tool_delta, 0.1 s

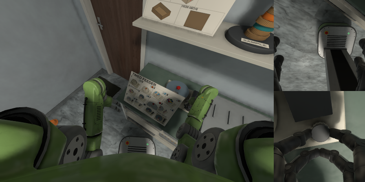R 442 744 288, -3 100 -4, 71 0 -70, 23, tips 19 -17 146, 18 22 146, -18 5 142, -18 -5 142. L -195 601 237, 0 100 0, 100 0 -6, 126, tips 18 74 147, 18 -74 147, -18 -74 147, -18 74 147. Base. Camera 781, 0 85 53, 100 0 0

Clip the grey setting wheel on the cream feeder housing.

R497501502500500500485t499526487i499461480m500478487r500522487 L500500500 B500500500
